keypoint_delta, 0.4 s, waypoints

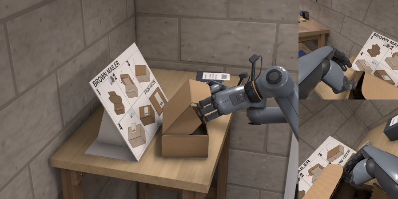R 144 637 1430, -97 10 -24, -23 2 97, 0, tips 17 39 123, 24 54 124, 6 55 125, -13 53 120. L 166 569 1177, -44 60 67, 82 -4 57, 35, tips 16 -21 124, 26 -73 125, 6 -73 125, -15 -73 121. Base. Camera 773, -1 42 91, 100 2 0

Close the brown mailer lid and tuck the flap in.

R500501500499499500499499500t502516494i499492497m500495498r500498499 L421435555616547470548563475t500516500i501485500m500485500r499485500 B500500500
